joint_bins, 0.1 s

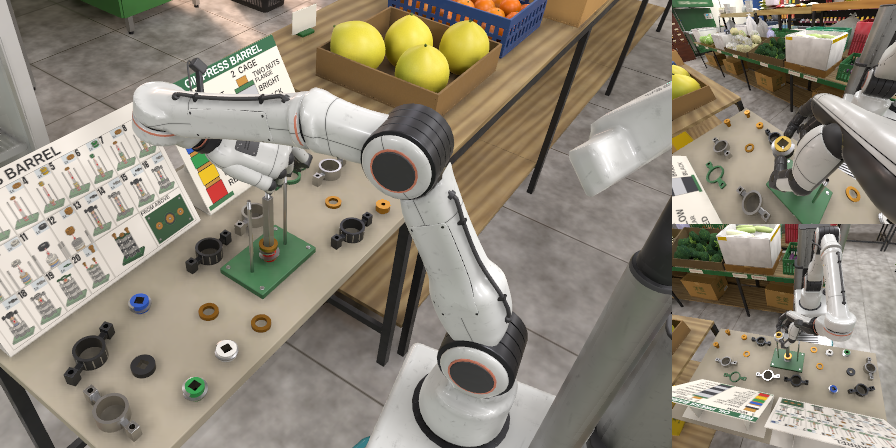R joints 2 22 83 -89 135 128, 543 -210 236, 12 -58 -80, -98 -21 0, 22, tips 24 36 155, 25 94 156, 9 64 89, -15 60 80, -31 59 73. Torso joints 406. Base. Camera 73 635 959, 27 -69 -67, -91 -41 6

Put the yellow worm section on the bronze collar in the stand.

124 128 129 127 131 129 13 128 128 128 128 128 128 128 128 128 128 128 128 128 128 128 128 128 128 128
